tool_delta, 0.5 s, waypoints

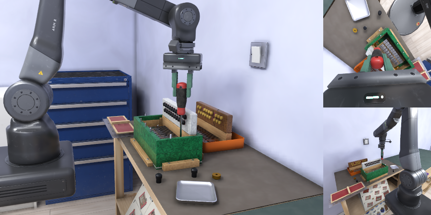R 65 157 862, 0 100 1, -96 0 27, 31. Base. Camera 387, 0 23 97, 100 -1 0

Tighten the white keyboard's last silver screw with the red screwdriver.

R499498503500501590491 B500501500
